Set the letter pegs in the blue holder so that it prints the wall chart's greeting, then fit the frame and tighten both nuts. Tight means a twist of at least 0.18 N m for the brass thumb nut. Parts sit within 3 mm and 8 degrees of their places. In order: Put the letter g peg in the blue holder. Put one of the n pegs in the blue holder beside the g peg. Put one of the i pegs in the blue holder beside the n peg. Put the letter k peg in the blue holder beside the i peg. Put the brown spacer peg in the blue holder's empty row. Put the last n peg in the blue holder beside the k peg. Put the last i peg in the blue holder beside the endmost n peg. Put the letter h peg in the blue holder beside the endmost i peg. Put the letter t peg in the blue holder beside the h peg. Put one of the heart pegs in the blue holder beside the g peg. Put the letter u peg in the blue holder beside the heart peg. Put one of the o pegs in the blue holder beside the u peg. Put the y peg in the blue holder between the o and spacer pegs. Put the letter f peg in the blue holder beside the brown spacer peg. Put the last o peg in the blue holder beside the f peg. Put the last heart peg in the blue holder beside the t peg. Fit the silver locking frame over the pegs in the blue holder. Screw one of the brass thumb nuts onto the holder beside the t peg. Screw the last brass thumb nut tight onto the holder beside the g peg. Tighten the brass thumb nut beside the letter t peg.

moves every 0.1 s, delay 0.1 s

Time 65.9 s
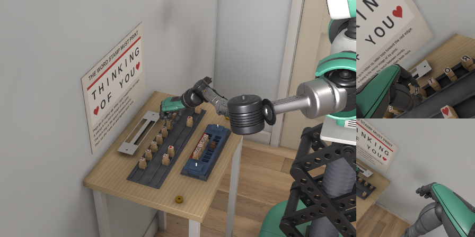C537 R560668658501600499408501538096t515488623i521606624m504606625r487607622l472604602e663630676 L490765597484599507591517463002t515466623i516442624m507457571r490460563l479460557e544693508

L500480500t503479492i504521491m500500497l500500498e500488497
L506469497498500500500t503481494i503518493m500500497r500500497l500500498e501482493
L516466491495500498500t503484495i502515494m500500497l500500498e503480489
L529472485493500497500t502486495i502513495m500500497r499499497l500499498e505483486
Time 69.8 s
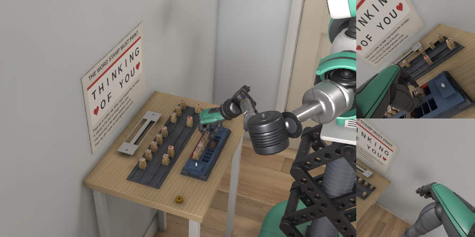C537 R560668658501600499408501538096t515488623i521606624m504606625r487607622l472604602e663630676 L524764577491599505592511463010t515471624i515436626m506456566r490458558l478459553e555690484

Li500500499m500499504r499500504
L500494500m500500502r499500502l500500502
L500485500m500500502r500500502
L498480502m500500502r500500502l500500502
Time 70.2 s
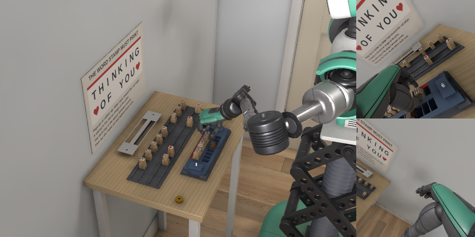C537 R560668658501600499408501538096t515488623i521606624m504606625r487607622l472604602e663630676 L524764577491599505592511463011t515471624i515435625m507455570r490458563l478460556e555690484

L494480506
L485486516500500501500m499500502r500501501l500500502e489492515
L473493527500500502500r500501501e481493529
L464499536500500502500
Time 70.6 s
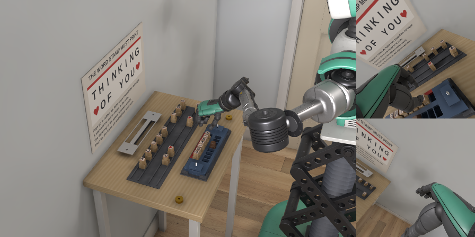C537 R560668657500600499408501538096t515488623i521606624m504606625r487607622l472604602e663630676 L521756580490599506592511463010t515471624i515435625m506456572r490459565l478460558e554687486

L460500540500500502500m500501501l501501501
L460501541501500503500
L460500541501500503500e484502545
L465504536501500503500e488503540
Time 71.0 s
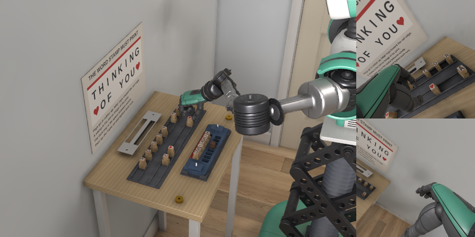C537 R560668658500600499408501538096t515488623i521606624m504606625r487607622l472604602e663630676 L504756598487599506592514463010t515471624i515435625m506457574r490459566l479461560e544687506

L473510527501500503500e492506533
L484513516
hold
L499502501
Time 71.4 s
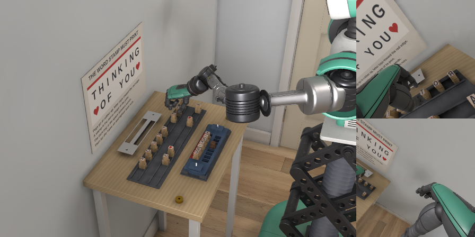C537 R560668658501600499408501538096t515488623i521606624m504606625r487607622l472604602e663630676 L494760608485599506591516463010t515471624i515435625m506457574r490459566l479461560e542689516

hold
hold
L500506500
L500512500
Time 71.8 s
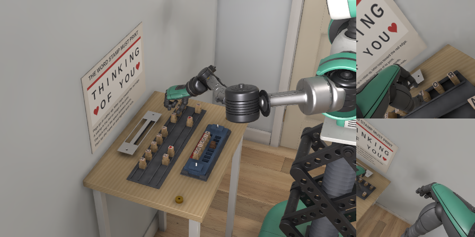C537 R560668658500600499408501538096t515488623i521606624m504606625r487607622l472604602e663630676 L494760607484599506591517463010t515471624i515435625m506457574r490459566l479461560e542689516

L500514500
L501511500
L501506500
hold
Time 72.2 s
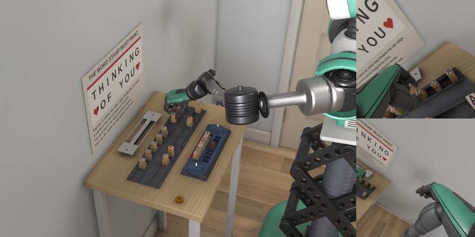C537 R560668658501600499408501538096t515488623i521606624m504606625r487607622l472604602e663630676 L494765608485599506591517463010t515471624i515435625m506457574r490459566l479461560e542692517

hold
L500500500t500497500i500502500
Lt500496500i500504500
hold
Li500502500
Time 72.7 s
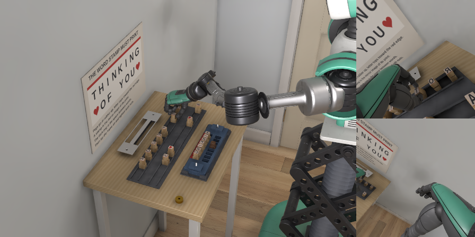C537 R560668658501600499408501538096t515488623i521606624m504606625r487607622l472604602e663630676 L494765608484599506591517463006t515468624i515437625m506457574r490459566l479461560e542692517

Lt501489497i502510497m500500499r500500499l500499498
Lt502481493i503518493m500500497r500500497l501500497
L500497500t502480493i503519493l501500497
L500486500i503517494m500500497r500500497l501500497
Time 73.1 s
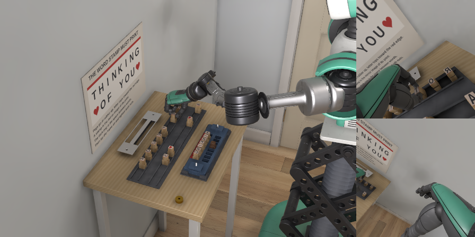C537 R560668658501600499408501538096t515488623i521606624m504606625r487607622l472604602e663630676 L494765608484599506591517463002t515465624i516440625m506457571r490460563l479461557e542692517

L501473498t502483494m500500497r500500497
L510466492497500499500i503515494m500500497l500500498e502480488
L521468484494500497500t501485495i501514495m500500497r500500497l500500498e503477485
L533479476491500497500t501487496i501513496m500500497l500500498e504481482
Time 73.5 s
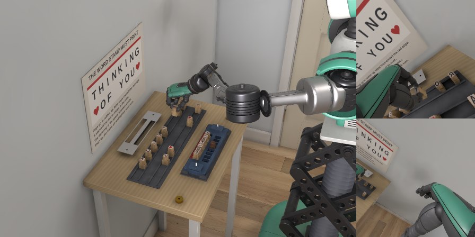C537 R559668658501600499408501538096t515488623i521606624m504606625r487607622l472604602e663630676 L497755606485599504591515462002t515465624i517440625m506457568r490460561l479461555e543688514

L541492469491500496500i501512496m500500497r500499497l500499498e506489478
L545499466491500496500t502488496i502511496m500500497l500499498e508493475
L545501465491500495500t502489497i502510497r500499498e508495478
L543506468491500496500t501491497i501508497m500499498r500499498l500499499e507499480
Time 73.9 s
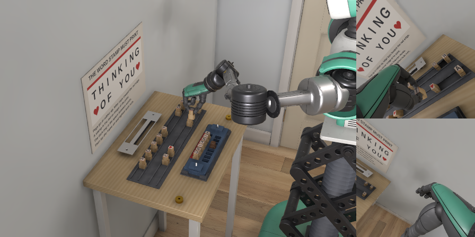C537 R560668658501600499408501538096t515488623i521606624m504606625r487607622l472604602e663630676 L513751593489599493592507461002t515466624i516440625m506457565r490459558l478460552e545683505

L538512472492500496500l500499499e505501486
L523518482m500499499r499499499
L510523492t501489497i501510497r499498499
L502516499499500499500t501486495i502513496
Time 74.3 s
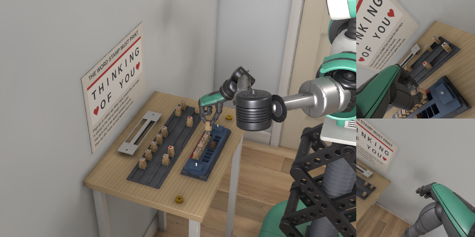C537 R560668658500600499408501538096t515488623i521606624m504606625r487607622l472604602e663631676 L526757583493599485592501461003t515466624i516439625m506455563r490458556l478459551e547683499

L500507500t502484495i503514495r500499500
L500501500
Lt502486495i502514495
hold
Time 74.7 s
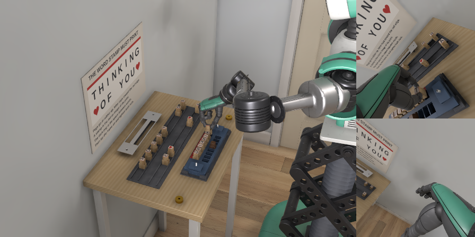C537 R560668658500600499408501538096t515488623i521606624m504606625r487607622l472604602e663631676 L526760583494599484592500461003t515465624i517439625m506455563r490457556l478459551e547685499

L501500500499499500500t501487496i501513496
L501500500499497501500
L501502500499496501500
L501504499t502488496i502512496
